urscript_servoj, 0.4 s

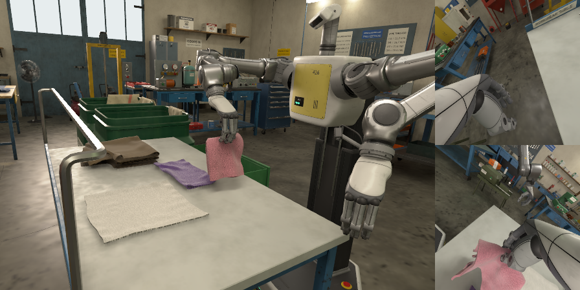R joints 90 35 -80 105 102 -48 -16, 552 101 997, 1 -4 -100, -16 99 -4, 2, tips 18 45 133, 26 62 135, 7 64 136, -11 57 131. L joints 39 108 -72 121 55 -44 83, 474 590 921, -14 -10 -98, -81 -55 18, 31, tips 15 -27 134, 25 -74 136, 7 -75 136, -11 -75 132. Torso joints 720. Base. Camera 977 976 1236, -40 -88 -26, -92 40 4
servoj([1.5662, 0.6187, -1.3980, 1.8341, 1.7778, -0.8457, -0.2852]) # right
rq_move(251) # right
set_thumb([0.018, 0.045, 0.133]) # right
set_index([0.026, 0.062, 0.135]) # right
set_middle([0.007, 0.064, 0.136]) # right
set_ring([-0.011, 0.057, 0.131]) # right
servoj([0.6842, 1.8833, -1.2636, 2.1133, 0.9595, -0.7647, 1.4511]) # left
rq_move(178) # left
set_thumb([0.015, -0.027, 0.134]) # left
set_index([0.025, -0.074, 0.136]) # left
set_middle([0.007, -0.075, 0.136]) # left
set_ring([-0.011, -0.075, 0.132]) # left
set_torso([0.720])
set_base([0.000, 0.000, 0.0000])

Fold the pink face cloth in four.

servoj([1.5553, 0.7517, -1.4088, 1.9386, 1.8108, -0.8597, -0.3301]) # right
rq_move(255) # right
set_thumb([0.022, 0.079, 0.115]) # right
set_index([0.022, 0.041, 0.126]) # right
set_middle([0.006, 0.050, 0.130]) # right
set_ring([-0.011, 0.056, 0.131]) # right
servoj([0.6873, 1.8868, -1.2614, 2.1152, 0.9660, -0.7674, 1.4464]) # left
rq_move(179) # left
set_middle([0.007, -0.074, 0.136]) # left
set_torso([0.718])
set_base([0.000, 0.000, -0.0001])
